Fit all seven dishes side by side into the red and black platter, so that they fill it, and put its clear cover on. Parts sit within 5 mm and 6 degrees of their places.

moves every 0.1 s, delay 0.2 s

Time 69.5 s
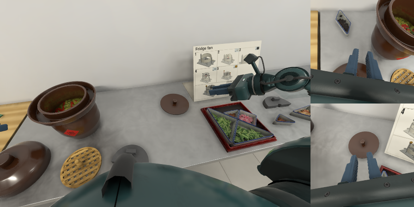C546 R554578347442562553568501573021e623516260 L368582308512564576599500485017e383587208

hold
hold
hold
hold
hold
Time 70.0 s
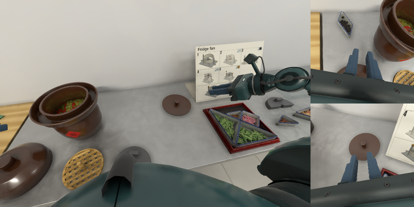C546 R554578347442562553568501573021e624516259 L368582308511564576599500485017e383587208

L498504505499500500500
L496509513
L493515523498500500500
L490520531496500501500
L488524537496500501500
L487526540496500501500e493496535
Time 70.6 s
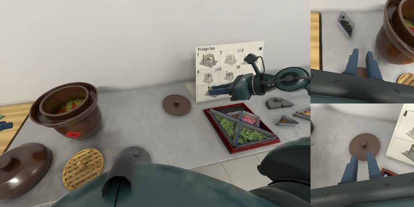C546 R554578347442562553568501573021e624516259 L366587316512567574599499485017e379585214

L488526540495500501500e496498540
L490525541495500501500e498497542
L494520540494500501500e501496544
L498514538493500501500
L502508529494499501500
